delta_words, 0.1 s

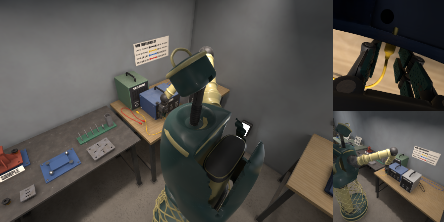R -29 1050 1187, -12 99 12, 73 1 68, 35. Base. Camera 1124, 1 64 77, 100 -1 0

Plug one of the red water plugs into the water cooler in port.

R up 5 tipaway 0
